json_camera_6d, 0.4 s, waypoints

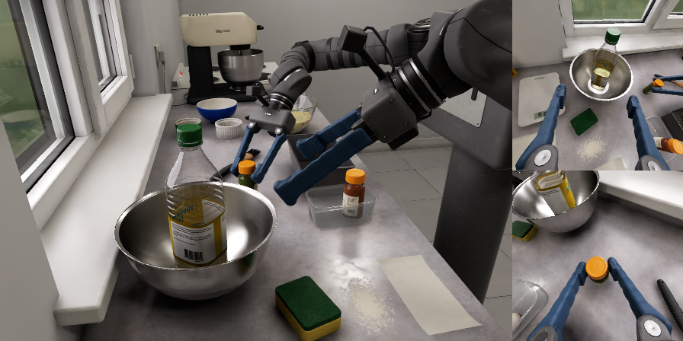R -20 4 895, -41 88 -22, -80 -24 55, 42. L 58 -4 539, -71 51 49, 28 -42 86, 124. Camera 474, -3 -90 -43
{"right": {"position": [-0.020, 0.004, 0.895], "rotation": [-0.430, -0.404, -0.807, -0.802, -0.239, 0.547], "gripper": 0.042}, "left": {"position": [0.058, -0.004, 0.539], "rotation": [-0.647, -0.746, -0.154, 0.284, -0.424, 0.860], "gripper": 0.124}}

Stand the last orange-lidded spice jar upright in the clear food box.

{"right": {"position": [-0.011, -0.019, 0.878], "rotation": [-0.447, -0.409, -0.796, -0.784, -0.250, 0.569], "gripper": 0.024}, "left": {"position": [0.058, -0.004, 0.539], "rotation": [-0.647, -0.746, -0.154, 0.284, -0.424, 0.860], "gripper": 0.124}}
